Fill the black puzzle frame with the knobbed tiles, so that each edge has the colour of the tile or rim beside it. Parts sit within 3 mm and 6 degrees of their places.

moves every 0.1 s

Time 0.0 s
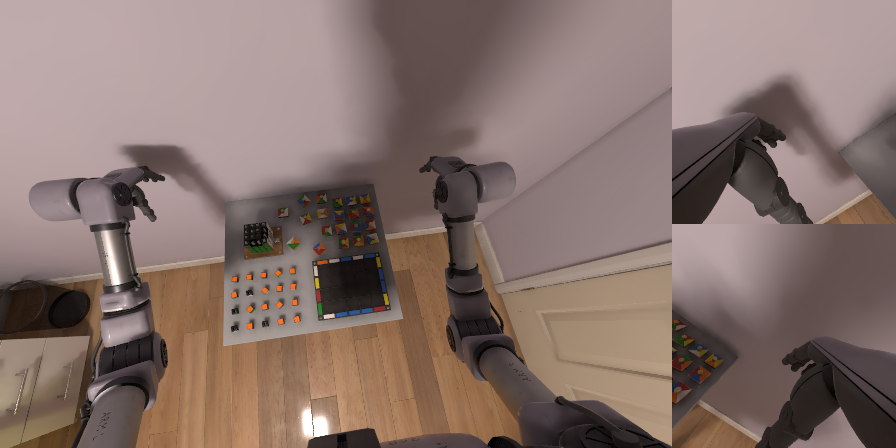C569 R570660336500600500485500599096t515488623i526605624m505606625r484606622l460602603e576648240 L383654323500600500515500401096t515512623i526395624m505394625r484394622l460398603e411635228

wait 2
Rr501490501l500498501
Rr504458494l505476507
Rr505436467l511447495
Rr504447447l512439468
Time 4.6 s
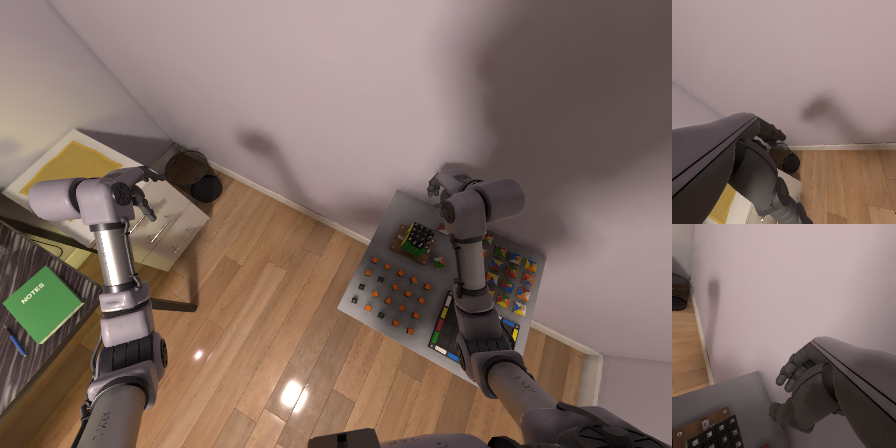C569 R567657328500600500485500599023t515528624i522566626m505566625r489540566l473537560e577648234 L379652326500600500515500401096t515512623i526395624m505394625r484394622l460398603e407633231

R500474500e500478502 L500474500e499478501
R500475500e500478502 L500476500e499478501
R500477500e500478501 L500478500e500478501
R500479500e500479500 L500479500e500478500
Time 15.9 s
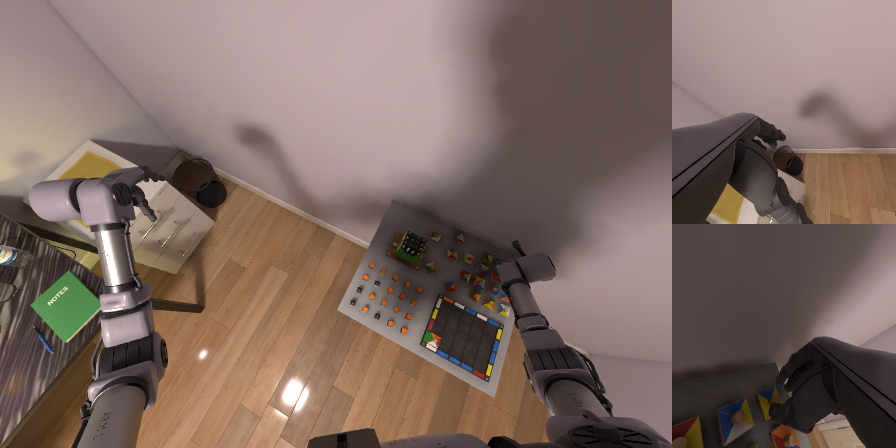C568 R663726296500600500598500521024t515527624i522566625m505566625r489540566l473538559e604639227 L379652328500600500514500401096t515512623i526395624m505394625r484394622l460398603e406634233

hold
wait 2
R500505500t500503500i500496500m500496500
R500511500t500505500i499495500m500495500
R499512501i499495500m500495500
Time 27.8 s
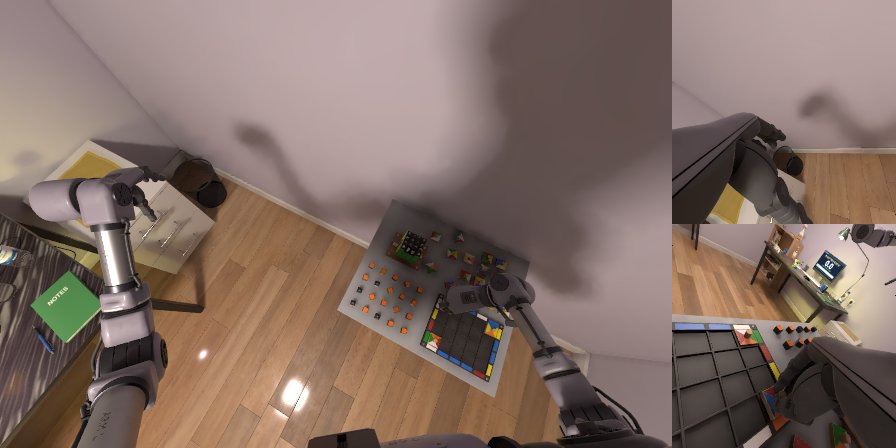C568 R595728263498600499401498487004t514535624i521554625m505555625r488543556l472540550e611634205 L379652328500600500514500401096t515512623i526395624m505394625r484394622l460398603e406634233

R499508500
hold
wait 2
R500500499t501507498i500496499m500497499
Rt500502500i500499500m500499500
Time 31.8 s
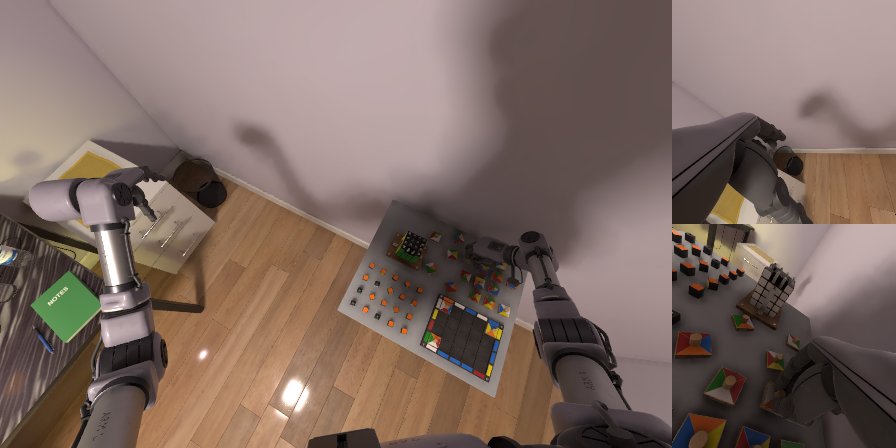C568 R623729307500600500425500566005t515535624i521557625m505553625r489540563l473538557e607633241 L378652328500600500514500401096t515512623i526395624m505394625r484394622l460398603e406634233

R500490498500524500500i500494498m500496498r500500497l500500498
R499495499500535500500l500500498
R498497499500539501500r500500497l500500498
R499496500501538501500r500501497l500500498
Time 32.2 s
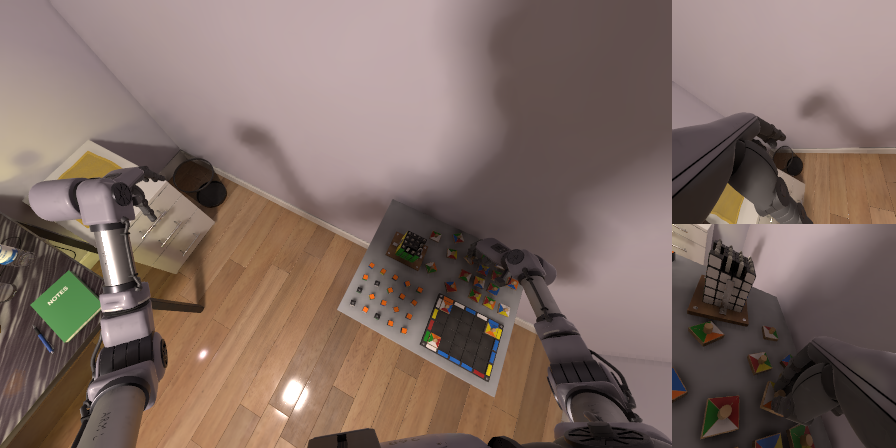C568 R623727306500600499464501593004t515535624i521556625m505553625r489540560l473538555e611635222 L378652328500600500514500401096t515512623i526395624m505394625r484394622l460398603e406634233

R500495500502535500500
R499494498501534499500r500501497l500501498
R498493496501534499500
R499492494501535500500
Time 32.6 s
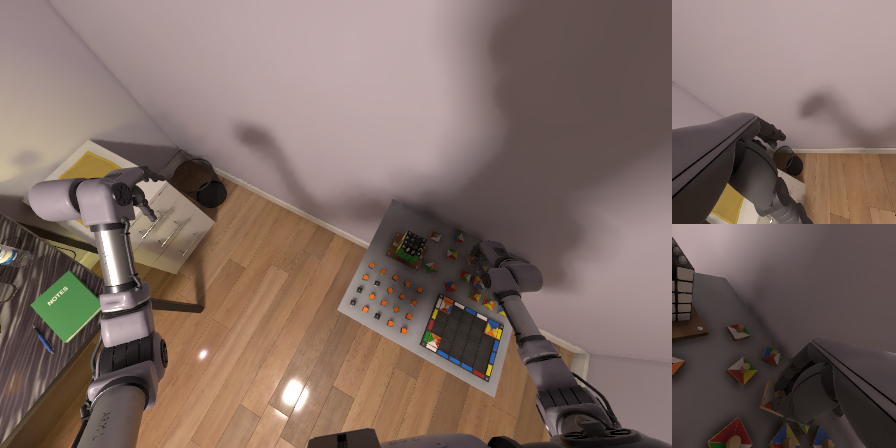C568 R623724305499600500513500599004t515535624i521556625m505553625r488541557l473539553e606639211 L378652328500600500514500401096t515512623i526395624m505394625r484394622l460398603e406634233

R499492491501535500500m500497499r500501499l500501498
R500493485501537499500
R499494478501540499500
R500497470500541499500
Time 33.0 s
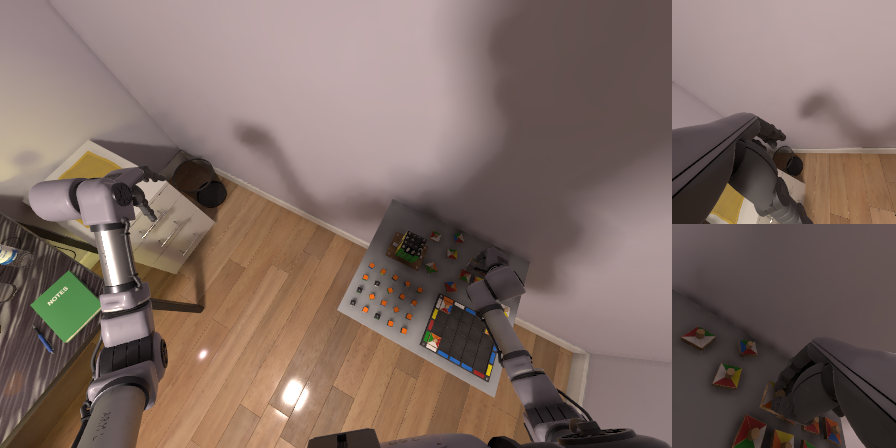C568 R622720298500600502563499577004t515535624i521556625m505553625r488542556l472540551e600642203 L378652328500600500514500401096t515512623i526395624m505394625r484394622l460398603e406634233

R500499465500542499500
R499500460500542499500
R499501457500542500500
R499501452499542500500
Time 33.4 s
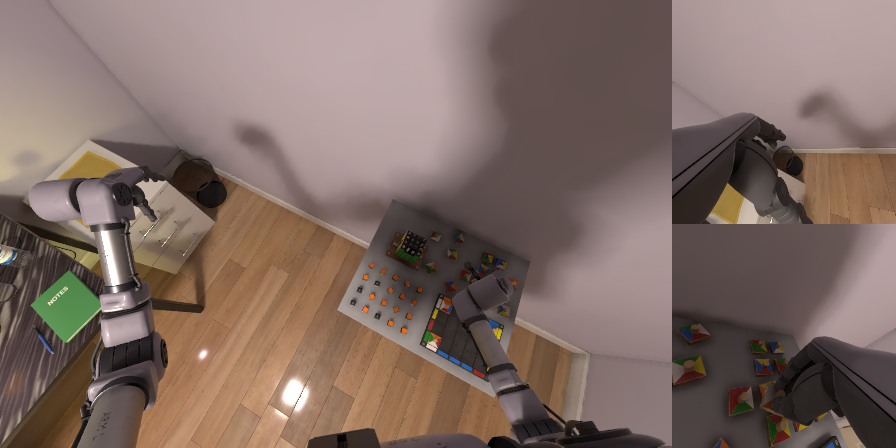C568 R622720281501600503596499527004t515535624i521556625m505553625r488542556l472540551e593644196 L378652328500600500514500401096t515512623i526395624m505394625r484394622l460398603e406634233

R499501448499542500500
R499502447499541499500
R499503447498542500500
R498505455498539500500
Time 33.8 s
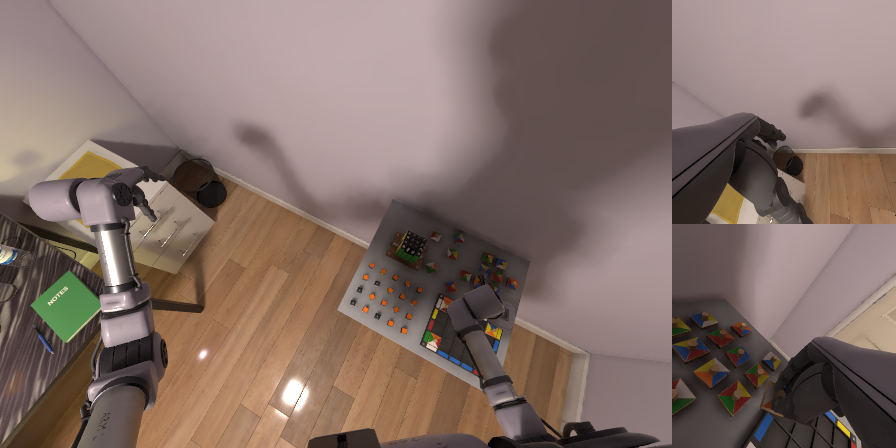C568 R622721259502600502595499467004t515535624i521556625m505553625r488542556l472540551e591643191 L379652328500600500514500401096t515512623i526395624m505394625r484394622l460398603e406634233

R499509464498536500500
R499513477498529500500m500498499l500501500
R500515489499520500500
R499511496499511500500
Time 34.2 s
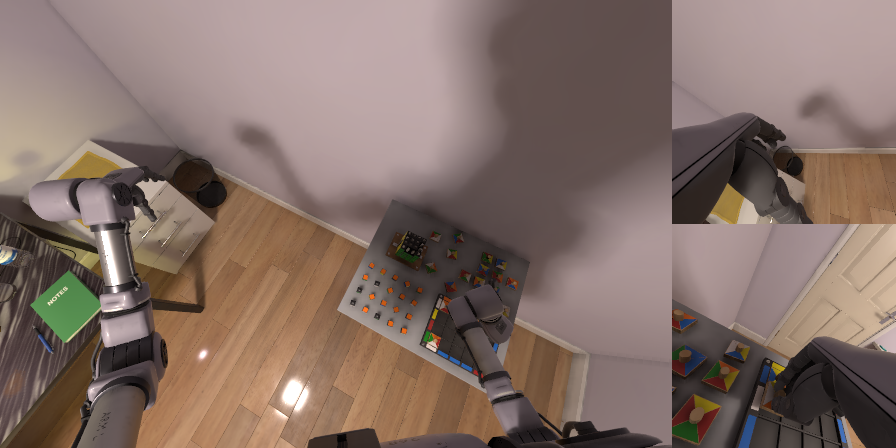C568 R622726251503600500576498436004t515535624i521556625m505553625r488542556l472540551e590644193 L378652328500600500514500401096t515512623i526395624m505394625r484394622l460398603e406634233

Rt500508498
R500501500
hold
hold
hold
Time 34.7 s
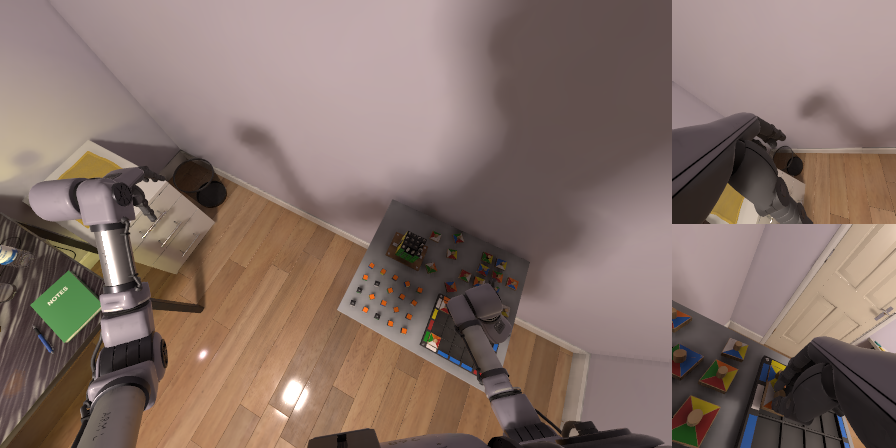C568 R621727251503600500575498434004t515535625i521556625m505553625r488542556l472541551e590645194 L379652328500600500514500401096t515512623i526395624m505394625r484394622l460398603e406634233

hold
R499502499500498500500
R498505499500495500500
R498508498
R499509499
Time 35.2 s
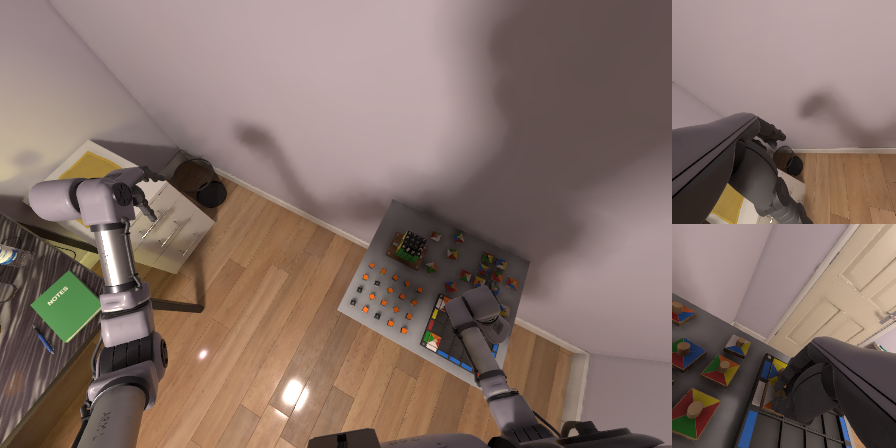C568 R621728250503600500578497438004t515535625i521556625m505553625r488542556l472541551e588645194 L378652328500600500514500401096t515512623i526395624m505394625r484394622l460398603e406634233

hold
hold
hold
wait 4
Rt502508497
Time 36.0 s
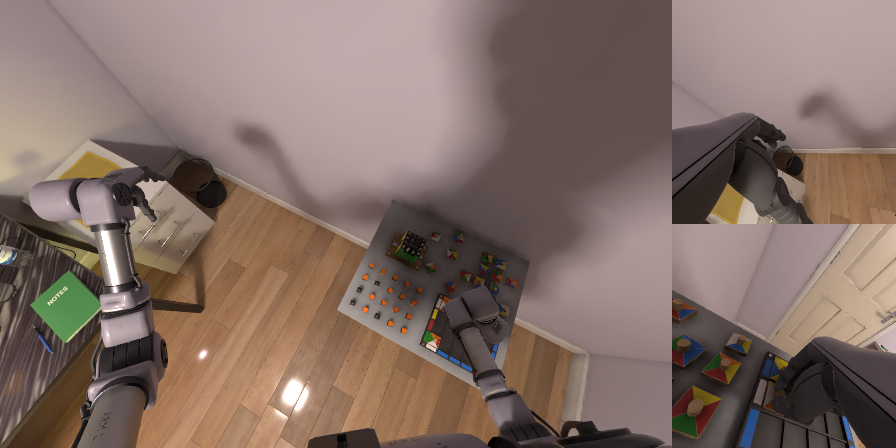C568 R621729250503600500578498438004t514536625i521556625m505553625r488542556l472541551e588645194 L379653328500600500514500401096t515512623i526395624m505394625r484394622l460398603e406634233

Rt501505498i500497499m500498499
R500501500t500501500i500499500m500499500
R500500500t500499500i500501500m500501500
hold
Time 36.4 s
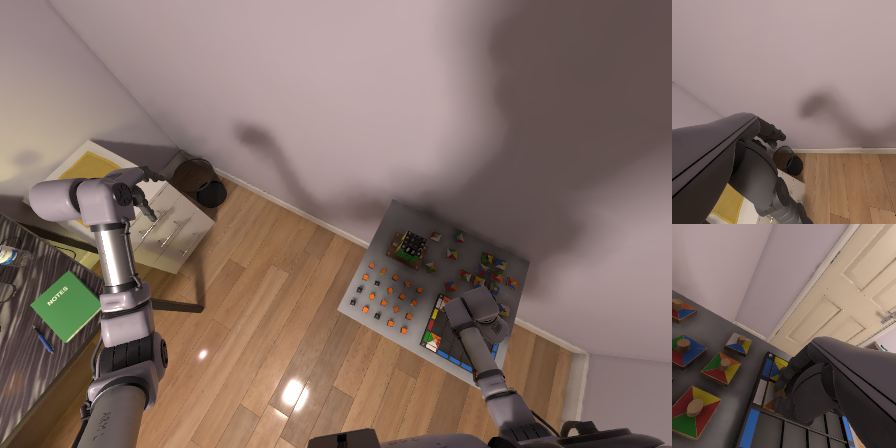C568 R621729250503600500578498438006t514535624i521557625m505554626r488542556l472541551e588645194 L379653328500600500514500401096t515512623i526395624m505394625r484394622l460398603e406634233

Rt500499500i500501500m500501500
Rt500498500i500501500m500502500
Rt500495500i500505500m500505500
Rt500491500i501509500m500513499r500499504l500498504
R500495501t500490500i501508500m500510500r500499505l501497505
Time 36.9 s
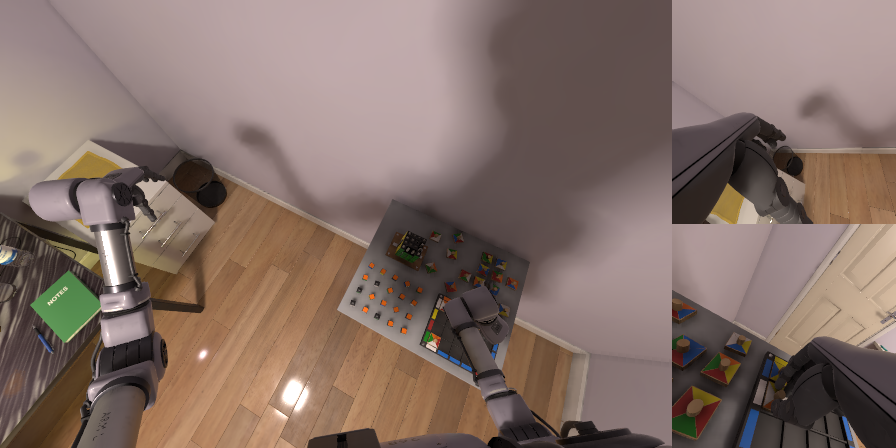C568 R621729250503600500578498438016t514530624i522562625m505560625r488542557l472540552e588645194 L379652328500600500514500401096t515512623i526395624m505394625r484394622l460398603e406634233

R500484502500499500500t500495500i500504500r500499505l501498506
R503478512500498501500t501500500r500499505l500499505
R507482531500496501500t501503500r500499505
R511490550500494501500
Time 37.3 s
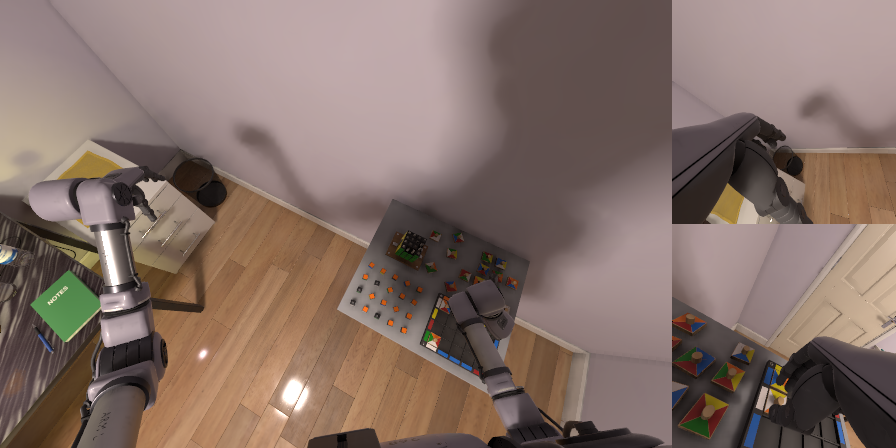C569 R622722256502600500580498440025t515526624i522566625m505566625r489541564l473538559e591645196 L379653328500600500514500401096t515512623i526395624m505394625r484394622l460398603e406634233

R512496557500493501500l500500501
R512500554500493501500
R511503547500494500500
R508508537500494500500
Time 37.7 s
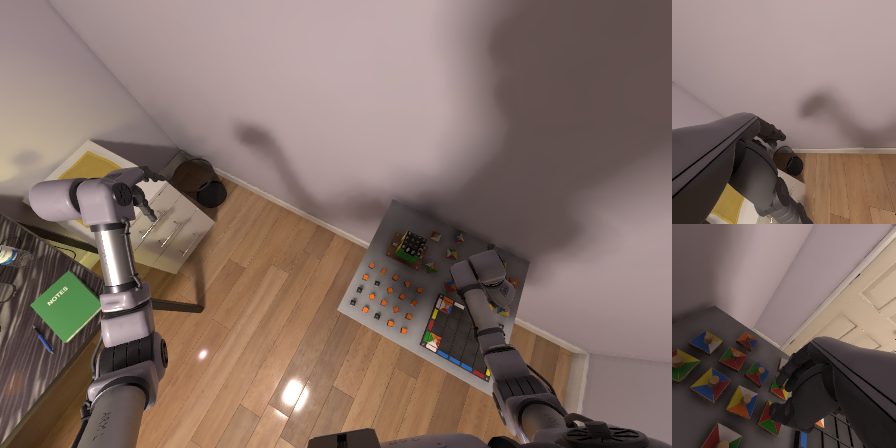C568 R627722279501600500585499448023t515528624i522566625m505566625r489540566l473538559e590647216 L379652328500600500514500401096t515512623i526395624m505394625r484394622l460398603e406634233

R504513523500494501500
R502513511
R501507503501498500500
R500502501
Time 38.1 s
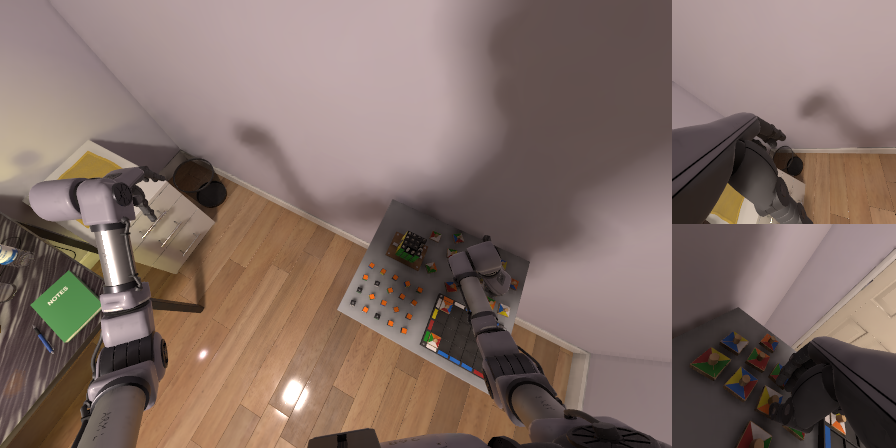C568 R628726286500600500588500453023t515528624i522566625m505566625r489540566l473538559e587648224 L379652328500600500514500401096t515512623i526395624m505394625r484394622l460398603e406634233

hold
hold
R499505500t500503500i500497500m500497500
R499510500t500505500i500496500m500495500
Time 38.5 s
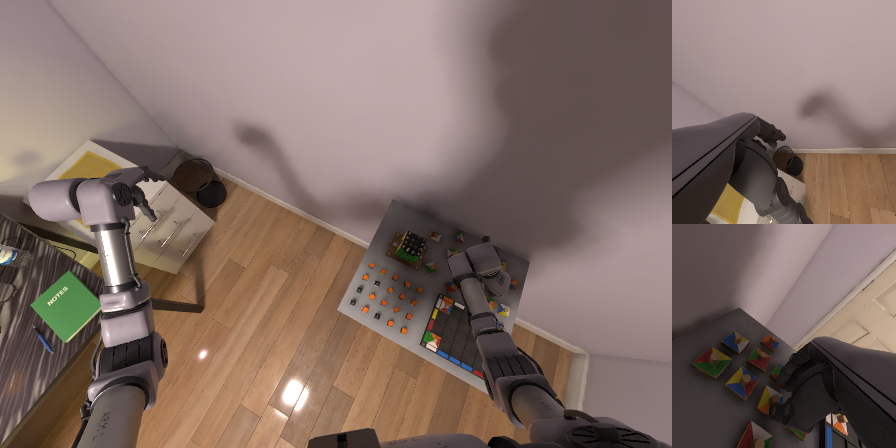C568 R628727285500600500588500453023t515528624i522565625m505566625r489540566l473538559e587648223 L379652328500600500514500401096t515512623i526395624m505394625r484394622l460398603e406634233

R499511500i500496500m500495500
R500509500t500504500i500495500m500495500
R500505500t500504500i500495500m500495500
Rt500504500i500495500m500495500
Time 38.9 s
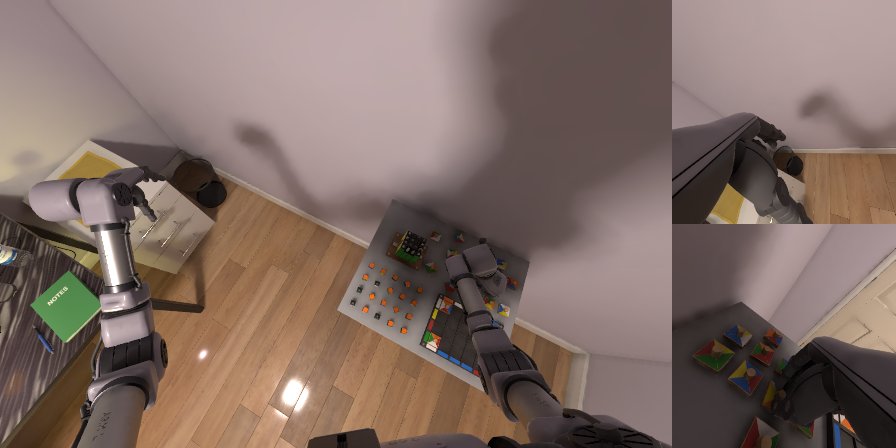C568 R628731285500600500588500453011t515534624i522560625m505559625r489540566l473538559e585648225 L378652328500600500514500401096t515512623i526395624m505394625r484394622l460398603e406634233

Rt500504500i500495500m500495500
Rt500504500i500495500m500495500
Rt500501499i500499499m500499499
R500499500t500506498i500498499m500498498r500500499l500500499
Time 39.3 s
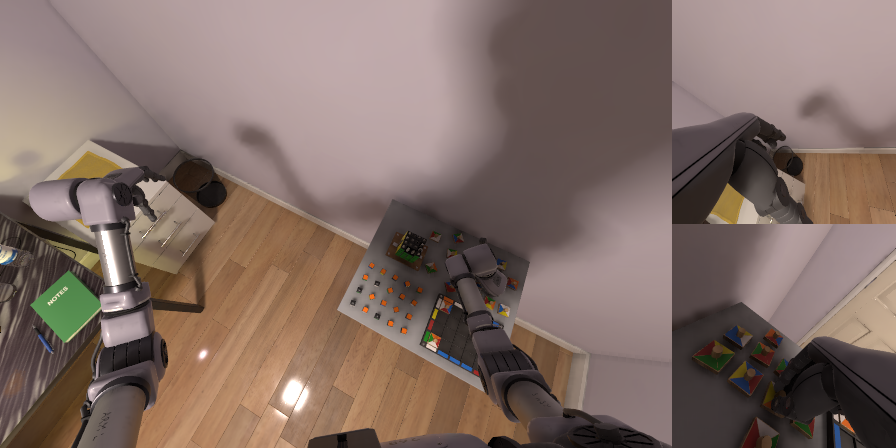C568 R628731285500600500588500453006t515535625i521556626m505555626r489540566l473538559e585648225 L379653328500600500514500401096t515512623i526395624m505394625r484394622l460398603e406634233

R499492500499497500500t501509496i500497498m500497497r500500497l500500497
R499483501499492500500t501509497m500497498
R498479501500481500500i500496499m500496499r500500497
R495480499500471501500r500500497l500500498
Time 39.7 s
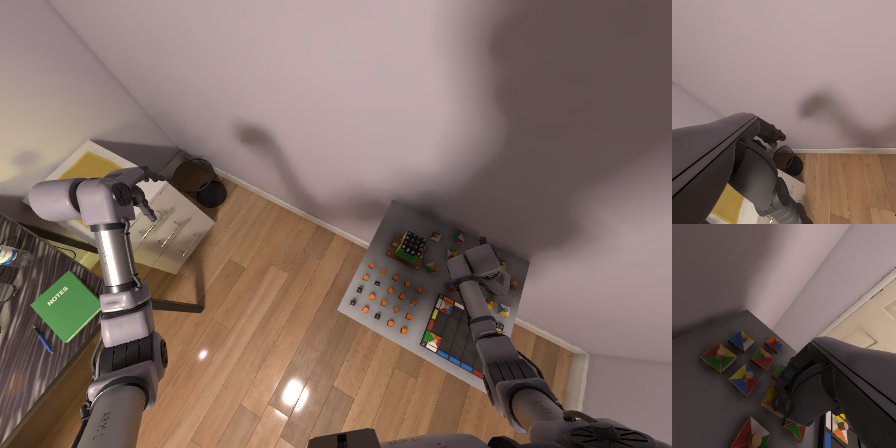C568 R628725286500600500594500466005t515537624i521557625m505556625r489540563l473538557e587648219 L379652328500600500514500401096t515512623i526395624m505394625r484394622l460398603e406634233

R492482495500464501500l500500498
R491483493500460501500t500507498m500496498r500500497l500500498
R489487490501458502500r500501497l500500498
R488490488501459503500
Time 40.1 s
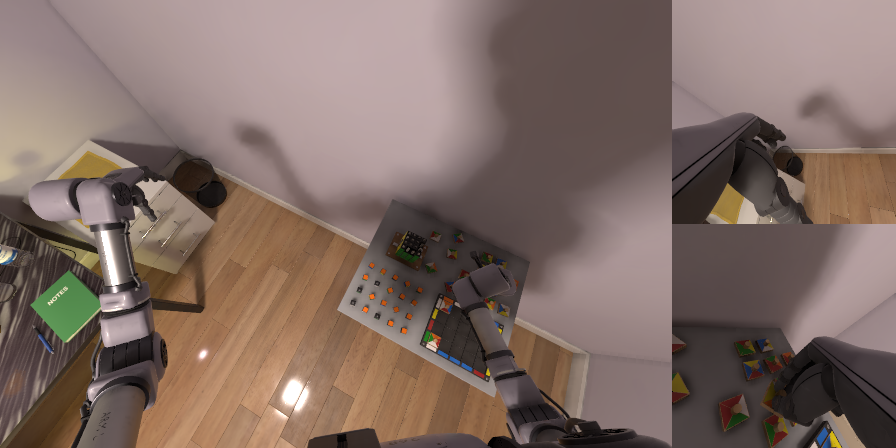C568 R624718283499600499597502522005t515537624i521556625m505555625r488541559l473538554e594644200 L378652328500600500514500401096t515512623i526395624m505394625r484394622l460398603e406634233

R488493485501460503500r500501498l500501498
R487495484500459503500
R487497483500459503500r500501498l500501498
R488497483500459503500
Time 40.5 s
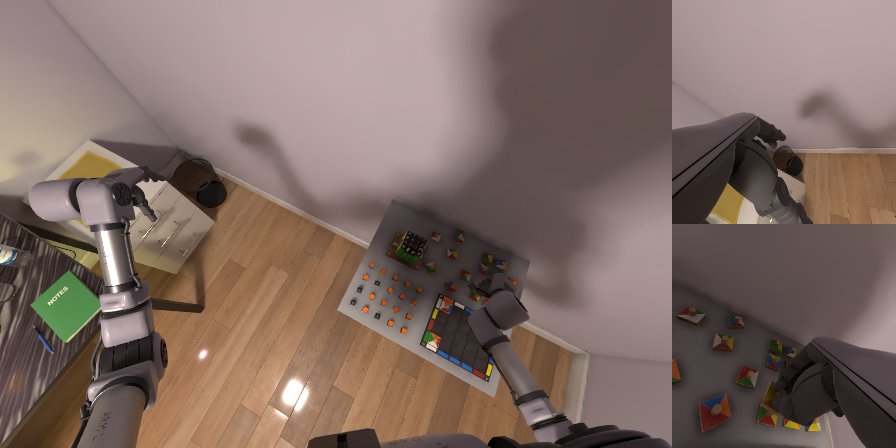C568 R618715276497600497568505573005t515537624i521556625m505555625r488542557l473539552e605633184 L378652328500600500514500401096t515512623i526395624m505394625r484394622l460398603e406634233

R490497482500459503500
R490497481499459503500r500501500l500501499
R491498481499459502500
R491498482500459501500
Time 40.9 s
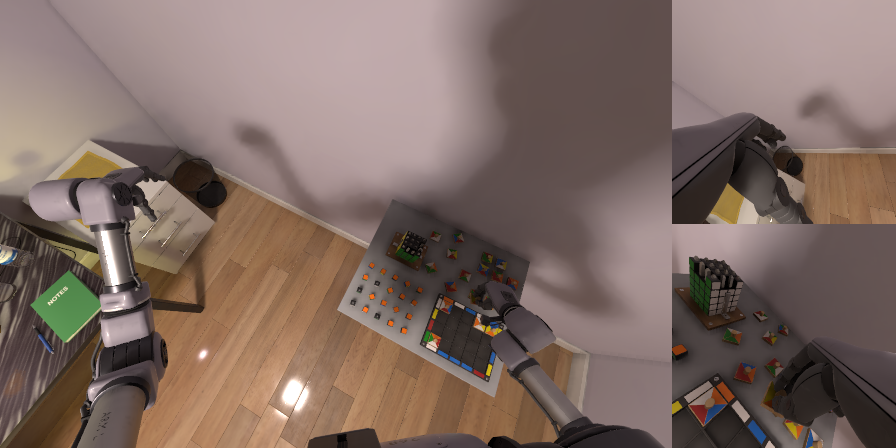C568 R613714268497600493514507599005t515537624i521556625m505555625r488543556l472540551e617620179 L379652328500600500514500401096t515512623i526395624m505394625r484394622l460398603e406634233

R493499482500461501500
R494501482501462501500
R497504484501466501500
R498506486501470501500
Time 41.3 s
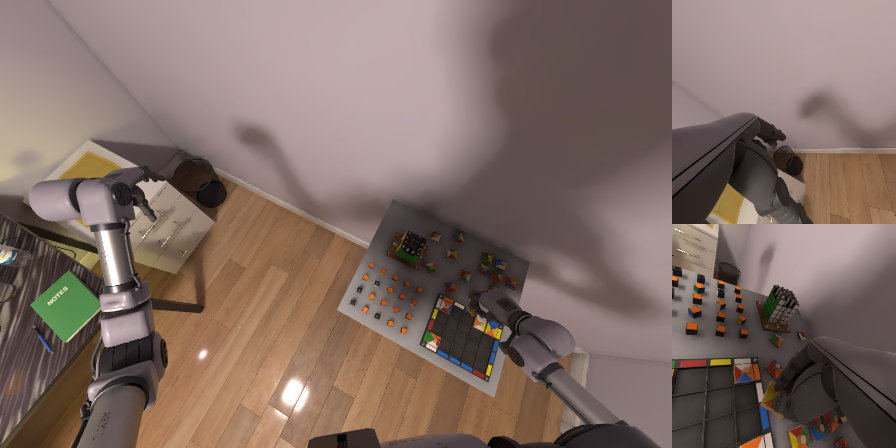C568 R611715261501600494460506592005t515537624i521556625m505555625r488543556l472540551e626610183 L379652328500600500514500401096t515512623i526395624m505394625r484394622l460398603e406634233

R499508486501471501500
R502512488502473501500
R504515491502476502500
R504517492502478503500
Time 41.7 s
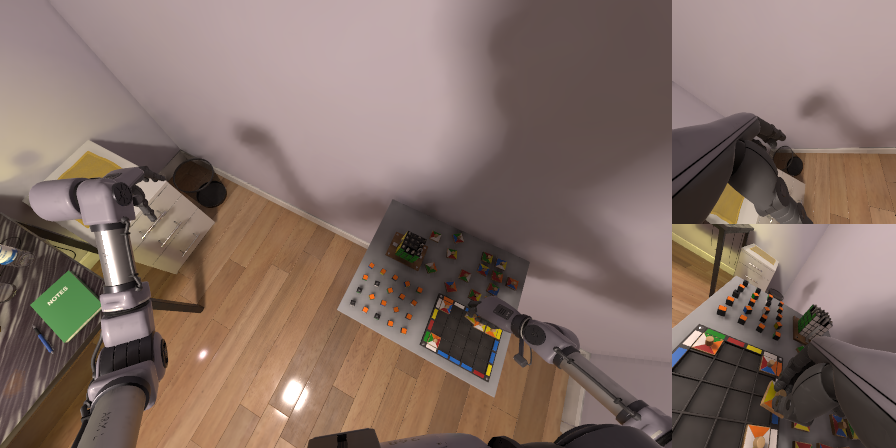C568 R611720256502600498427503569005t515537624i521556625m505555625r488543556l472540551e631607191 L379652328500600500514500401096t515512623i526395624m505394625r484394622l460398603e406634233

R504518496502483503500
R504519498501489503500
R503512499500494502500
hold
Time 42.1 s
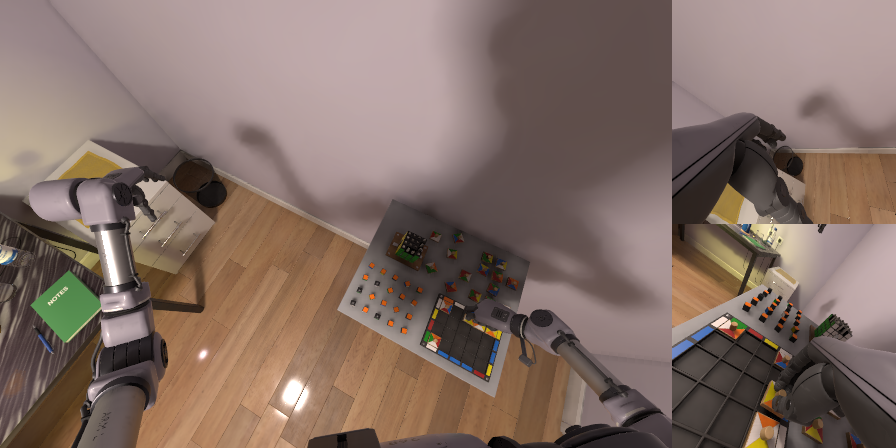C568 R612726254498600500416498554005t515537624i521556625m505555625r488543556l472540551e627615194 L378652328500600500514500401096t515512623i526395624m505394625r484394622l460398603e406634233

hold
hold
R500501500
hold
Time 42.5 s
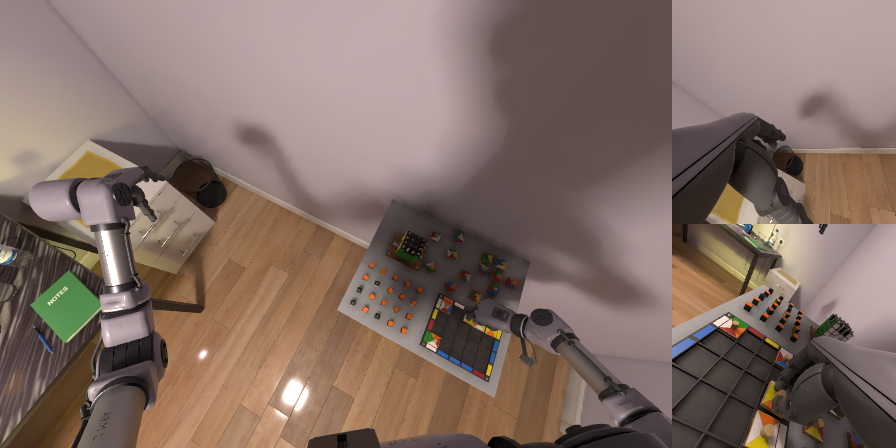C568 R612727254498600500416498554005t515537624i521556625m505555625r488543556l472540551e627615195 L379652328500600500514500401096t515512623i526395624m505394625r484394622l460398603e406634233

hold
hold
R500501500500497500500i500495498m500497499l500501500
R499504500500494500500
R499507501
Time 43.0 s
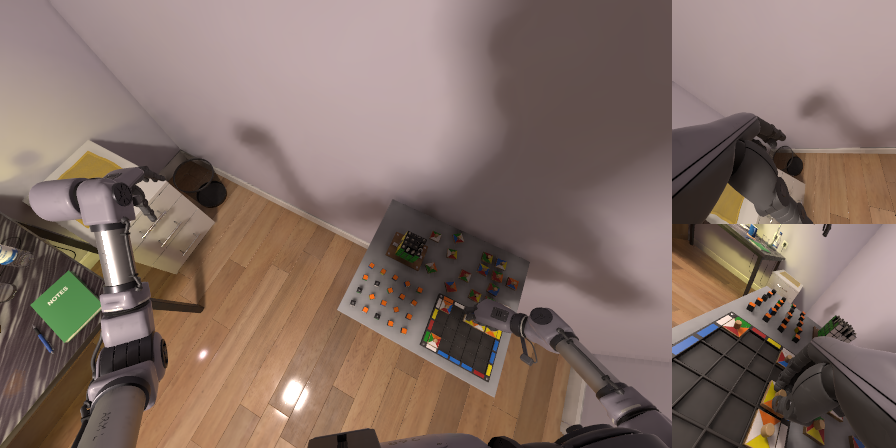C568 R612727254498600500414498550004t515536624i521556625m505556625r488543556l472540551e626617195 L379652328500600500514500401096t515512623i526395624m505394625r484394622l460398603e406634233

R499509501500498500500
R500506500
R500502500
hold
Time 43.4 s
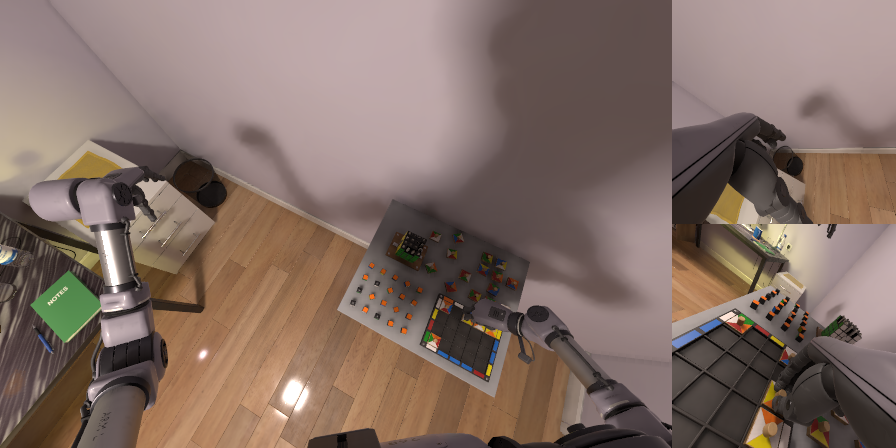C568 R612730254498600500413498549004t515536624i521556625m505555625r488543556l472541551e624619196 L379653328500600500514500401096t515512623i526395624m505394625r484394622l460398603e406634233

hold
Rt500504499i500498499m500498499
R500500500t501500500i500500501m500499500
Rt500499500i500501500m500501500
Rt500499500m500501500
Rt500499500i500501499m500502500
Rt500499500i500502500m500502500
Rt500494500i501506500m500506500
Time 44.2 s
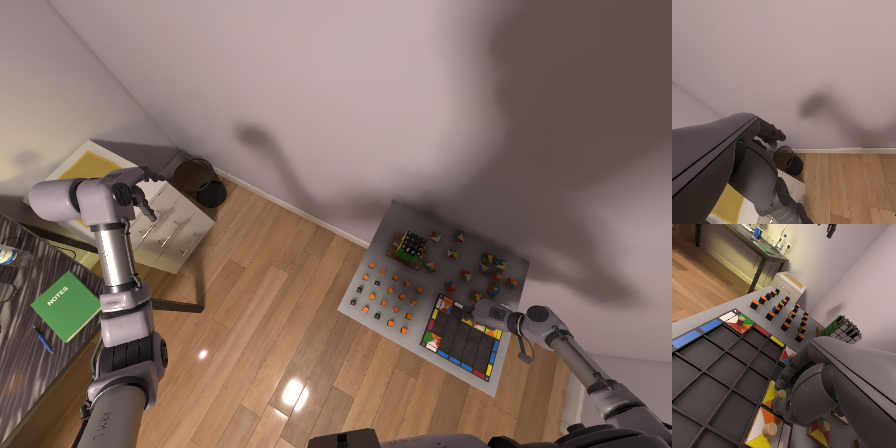C568 R612730254498600500413499549009t515535624i521558625m505558625r488543556l472541551e624619196 L379652328500600500514500401096t515512623i526395624m505394625r484394622l460398603e406634233

R500498500t500490500i501508500m500510500r500498504l500498504
R501489500500501500500t499489500m500507500r500497507l500499504
R504481502500503500500t500495500l500499504
R516480510500510500500t500501500r500499505l500499504
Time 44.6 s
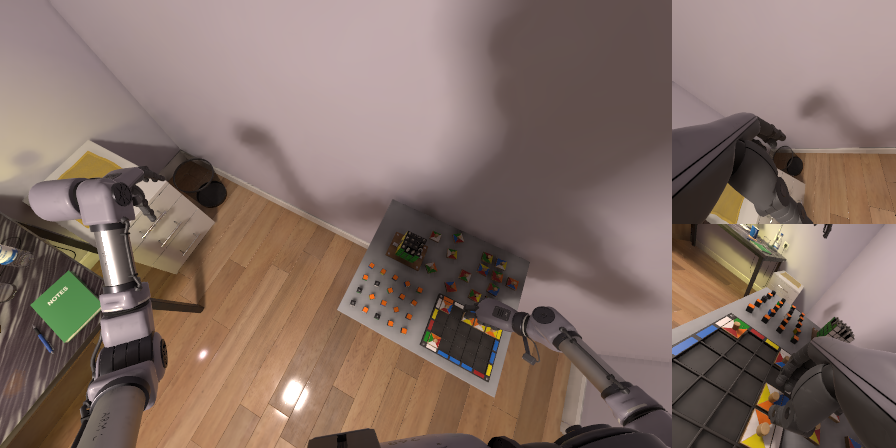C568 R613724255498600500415499552026t515525624i522566625m505566625r489540563l473539555e628614196 L379652328500600500514500401096t515512623i526395624m505394625r484394622l460398603e406634233

R530486520500516500500r500500504l500498505
R542493527500519500500
R547497531501520499500
R549499532500520499500
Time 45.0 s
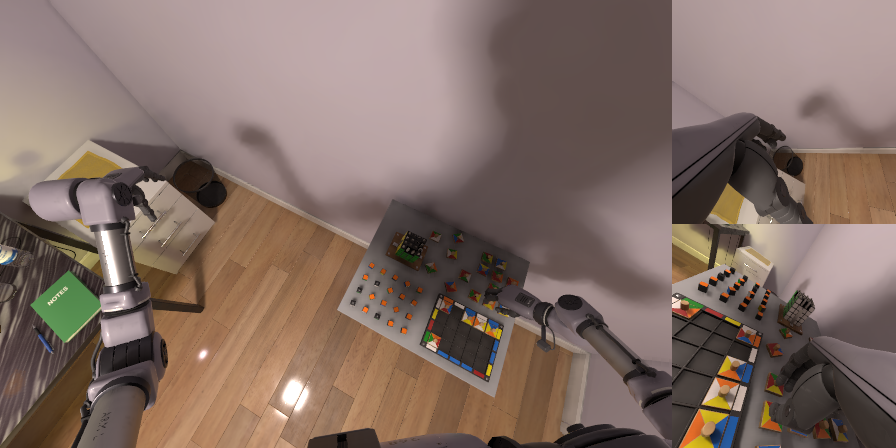C568 R631721267499600500432499574023t515528624i522566625m505566625r489540566l473537559e632610203 L379652328500600500514500401096t515512623i526395624m505394625r484394622l460398603e406634233

R548500531500519499500
R547501531500519499500
R543502528500520499500
R536504523500520499500
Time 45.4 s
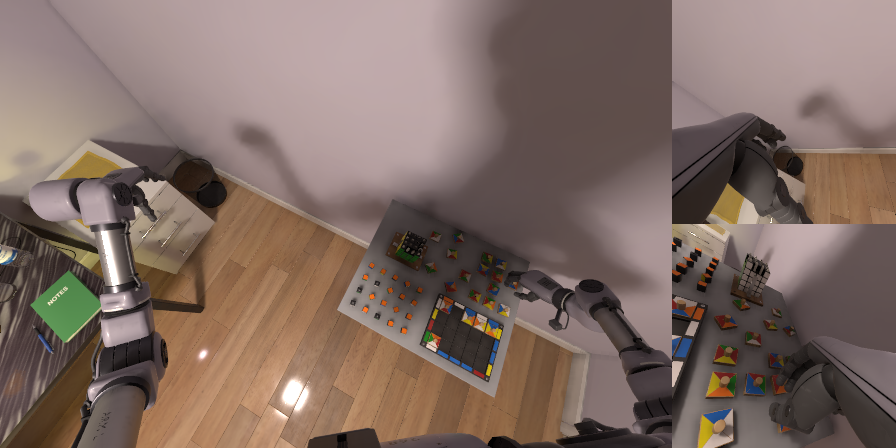C568 R650722279499600500456500590023t515528624i522566625m505566625r489540566l473537559e629616212 L379652328500600500514500401096t515512623i526395624m505394625r484394622l460398603e406634233

R530507519500519499500
R520511513500517499500
R510514507500514499500
R503511502500509499500
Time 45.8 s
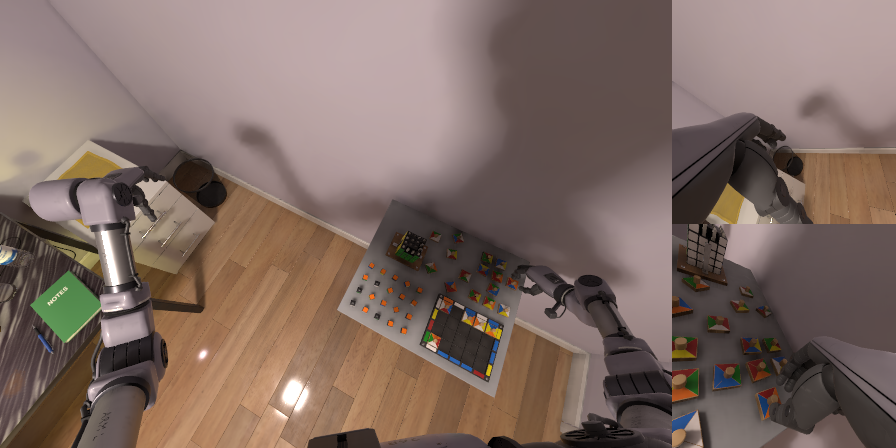C568 R658726284499600500478500598023t515528624i522566625m505566625r489540566l473537559e625622220 L378652328500600500514500401096t515512623i526395624m505394625r484394622l460398603e406634233

hold
hold
hold
R500506499m500498500
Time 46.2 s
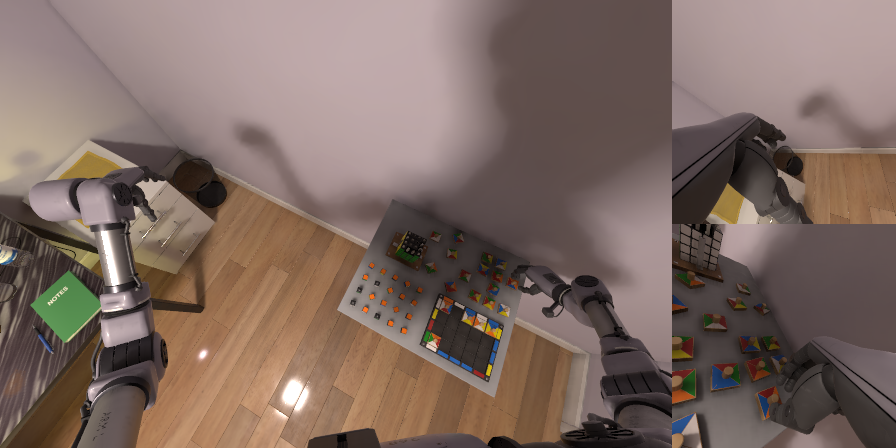C568 R658727284500600500479500598023t515528624i522566625m505566625r489540566l473537559e624622219 L379652328500600500514500401096t515512623i526395624m505394625r484394622l460398603e406634233

R500511499t500504500i500496500m500495500
R499511501m500495500
R499508501m500495500
R500505500t500503500i500496500m500495500
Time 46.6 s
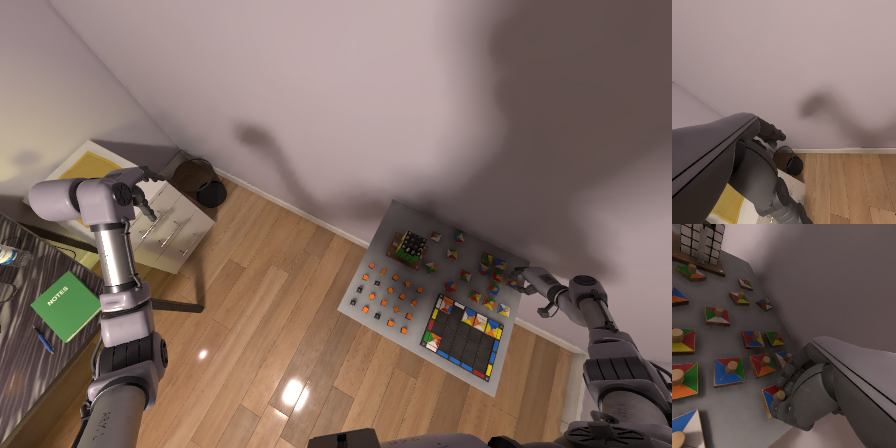C568 R658731284500600500479500598015t515531624i522562625m505560625r489540566l473537559e621625225 L378652328500600500514500401096t515512623i526395624m505394625r484394622l460398603e406634233

Rt500503500i500496500m500495500
Ri500496500m500495499
Rt500503500i500496500m500495500
Rt500503500i500496500m500495500
